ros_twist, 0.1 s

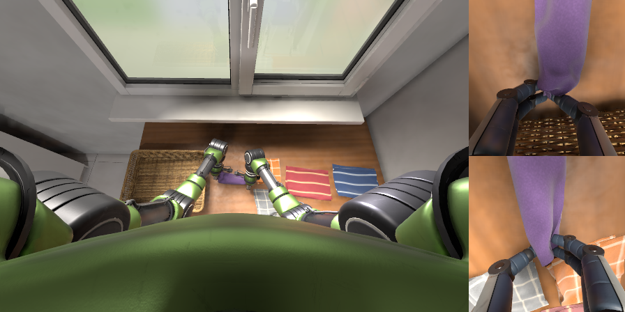R 315 -84 33, 4 0 -100, 99 -15 4, 12, tips 0 -14 144, 12 15 146, -12 16 146. L 364 91 33, 4 -1 -100, -96 29 -4, 0, tips 0 5 143, 12 -7 146, -12 -5 145. Base. Head 0 69. Camera 89 0 1016, 36 0 -93, 0 -100 0

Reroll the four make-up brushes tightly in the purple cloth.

right_twist: {linear: {x: 0.000, y: 0.000, z: 0.000}, angular: {x: 0.00, y: 0.00, z: 0.00}}
right_gripper: {position: 0.009}
right_thumb: {thumb_x: 0.000, thumb_y: 0.000, thumb_z: 0.000}
right_index: {index_x: 0.000, index_y: -0.015, index_z: -0.004}
right_middle: {middle_x: 0.000, middle_y: -0.010, middle_z: -0.005}
left_twist: {linear: {x: -0.001, y: -0.004, z: 0.005}, angular: {x: 0.00, y: 0.00, z: 0.00}}
left_gripper: {position: 0.001}
left_thumb: {thumb_x: 0.000, thumb_y: 0.000, thumb_z: 0.000}
left_index: {index_x: 0.000, index_y: 0.000, index_z: 0.000}
left_middle: {middle_x: 0.000, middle_y: 0.000, middle_z: 0.000}
cmd_vel: {linear: {x: 0.000, y: 0.000}, angular: {z: 0.00}}
head: {pan: 0.00, tilt: 0.00}
